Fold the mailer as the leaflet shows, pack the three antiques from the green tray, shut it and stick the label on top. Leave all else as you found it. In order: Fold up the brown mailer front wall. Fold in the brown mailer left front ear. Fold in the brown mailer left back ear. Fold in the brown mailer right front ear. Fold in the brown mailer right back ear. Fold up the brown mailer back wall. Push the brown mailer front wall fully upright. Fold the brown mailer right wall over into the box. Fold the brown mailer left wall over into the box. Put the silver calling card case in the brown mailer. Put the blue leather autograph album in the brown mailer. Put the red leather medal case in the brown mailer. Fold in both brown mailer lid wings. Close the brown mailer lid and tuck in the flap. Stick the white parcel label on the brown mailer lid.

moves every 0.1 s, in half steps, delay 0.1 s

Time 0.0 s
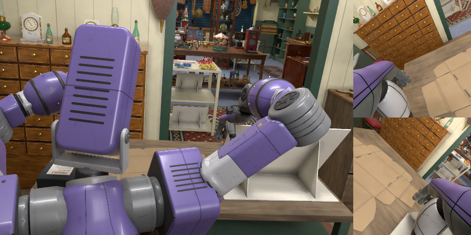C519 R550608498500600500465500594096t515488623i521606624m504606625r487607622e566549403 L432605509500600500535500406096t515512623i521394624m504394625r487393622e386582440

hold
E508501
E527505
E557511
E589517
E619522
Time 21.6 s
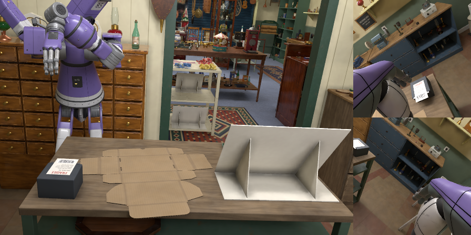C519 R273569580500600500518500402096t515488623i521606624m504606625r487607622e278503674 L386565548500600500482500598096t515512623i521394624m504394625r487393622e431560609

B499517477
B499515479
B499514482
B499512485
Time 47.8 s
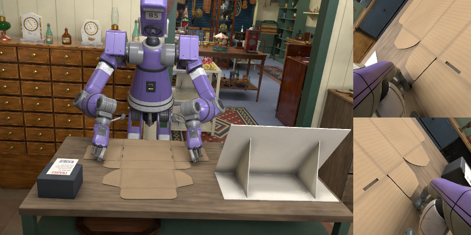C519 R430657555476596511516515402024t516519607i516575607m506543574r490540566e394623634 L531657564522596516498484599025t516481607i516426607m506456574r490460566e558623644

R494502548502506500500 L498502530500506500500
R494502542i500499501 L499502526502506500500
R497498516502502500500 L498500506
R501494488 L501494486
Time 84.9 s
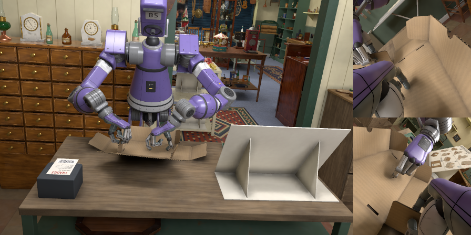C519 R452643559506596474600493497000t517535607i520549608m506545565r490541557e389617630 L492655576501599489599500511042t516492615i515414616m506456575r490460566e568606633

R504512534484500501500
R504518534484500499500 Li499500501
R502526534486500499500 Lt499499500
R504536532488498501500 Lt499498500i500500501
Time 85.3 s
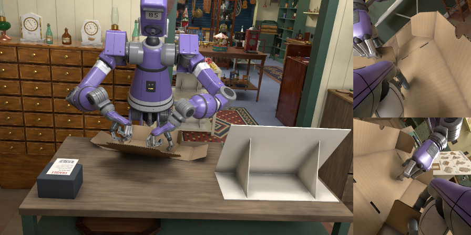C519 R452643565506592461600492497000t516535606i520550608m506545563r490542556e384620638 L492655576502599489599500511042t516493616i514414616m506456575r490460566e568606633

R503542526490498501500 Li500500501
R503542518 Lt499498500i500501501
Lt499498500
Li501501501
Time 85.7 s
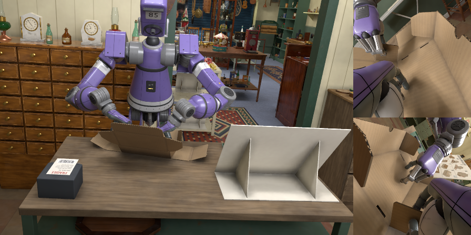C519 R453644568506589455600492497000t516535606i520550608m506546561r490542556e383621642 L492655576501599489599500511041t515491616i514415616m506456575r490460566e568606633

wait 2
R502532500 L502514498i501501501
R500526498 L502516498i502501501
R500520496 Li502502501
R500514496
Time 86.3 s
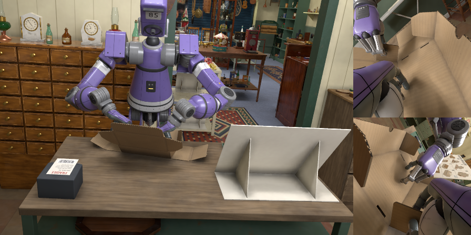C519 R452644567506590456600492497000t516535606i520550608m506546561r490542556e383621642 L492655576501599489599500511040t515491615i515415616m506456575r490460566e568606633

hold
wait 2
Rt503515492i503487490m500500501r500501500
R502514500t503513494i502489492
R502514506498500502500t503511494i502491493
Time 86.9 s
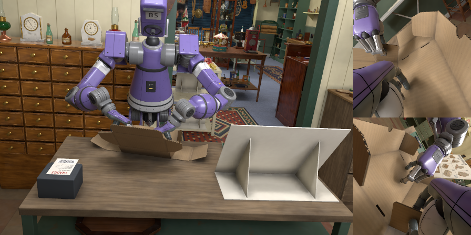C519 R452643567506590456600492497000t516535606i520549608m506545561r490543556e383621641 L492655576501599489599500512040t515491615i515415616m506456575r490460566e568606633

R503516514494500504500t503510495i502492494
R505518518492498504500t502509496 Li500502501
R505520518494498502500i501493495
R503520516494500502500t502508496
